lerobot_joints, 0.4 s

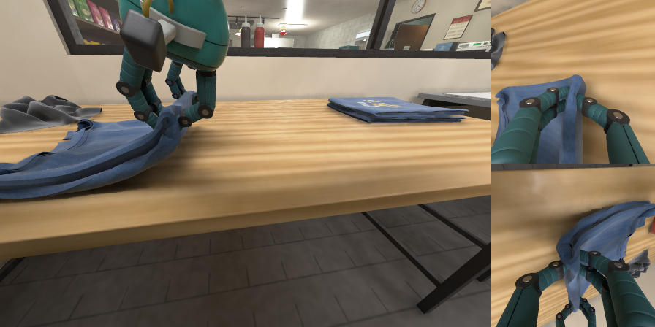R joints 125 39 -92 122 63 -57 28, 416 105 888, 34 42 -84, -15 91 39, 3, tips 0 -11 145, 12 11 146, -12 8 147. L joints 113 45 -85 94 -120 95 -11, 617 135 887, 47 38 -80, 16 -93 -35, 4, tips 0 9 145, 12 -10 147, -12 -13 147. Torso joints 397. Base. Head 0 30. Camera 188 0 948, 87 0 -50, 0 -100 0
{"right_j1.pos": 125.3, "right_j2.pos": 39.4, "right_j3.pos": -92.0, "right_j4.pos": 122.3, "right_j5.pos": 63.1, "right_j6.pos": -56.7, "right_j7.pos": 27.6, "right_grip.pos": 2, "right_thumb_x.pos": 0.0, "right_thumb_y.pos": -10.8, "right_thumb_z.pos": 145.0, "right_index_x.pos": 11.5, "right_index_y.pos": 10.8, "right_index_z.pos": 145.6, "right_middle_x.pos": -11.5, "right_middle_y.pos": 7.7, "right_middle_z.pos": 147.1, "left_j1.pos": 113.1, "left_j2.pos": 45.2, "left_j3.pos": -84.5, "left_j4.pos": 94.4, "left_j5.pos": -119.8, "left_j6.pos": 95.0, "left_j7.pos": -11.4, "left_grip.pos": 3, "left_thumb_x.pos": 0.0, "left_thumb_y.pos": 9.4, "left_thumb_z.pos": 144.7, "left_index_x.pos": 11.5, "left_index_y.pos": -10.4, "left_index_z.pos": 147.5, "left_middle_x.pos": -11.5, "left_middle_y.pos": -12.8, "left_middle_z.pos": 146.7, "t1.pos": 397.1, "forward.pos": 0.0, "left.pos": 0.0, "turn_left.pos": 0.0, "pan.pos": -0.1, "tilt.pos": 29.9}

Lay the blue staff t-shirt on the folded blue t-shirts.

{"right_j1.pos": 132.3, "right_j2.pos": 38.2, "right_j3.pos": -90.2, "right_j4.pos": 119.3, "right_j5.pos": 75.5, "right_j6.pos": -60.8, "right_j7.pos": 21.5, "right_grip.pos": 0, "right_thumb_x.pos": 0.0, "right_thumb_y.pos": 21.7, "right_thumb_z.pos": 123.9, "right_index_x.pos": 11.5, "right_index_y.pos": -13.2, "right_index_z.pos": 133.1, "right_middle_x.pos": -11.5, "right_middle_y.pos": -20.3, "right_middle_z.pos": 130.7, "left_j1.pos": 113.9, "left_j2.pos": 51.2, "left_j3.pos": -79.3, "left_j4.pos": 98.5, "left_j5.pos": -116.4, "left_j6.pos": 92.2, "left_j7.pos": -11.1, "left_grip.pos": 0, "left_thumb_x.pos": 0.0, "left_thumb_y.pos": -5.1, "left_thumb_z.pos": 137.3, "left_index_x.pos": 11.5, "left_index_y.pos": 4.6, "left_index_z.pos": 140.4, "left_middle_x.pos": -11.5, "left_middle_y.pos": 0.2, "left_middle_z.pos": 141.5, "t1.pos": 400.0, "forward.pos": 0.0, "left.pos": 0.0, "turn_left.pos": 0.0, "pan.pos": -0.2, "tilt.pos": 29.9}
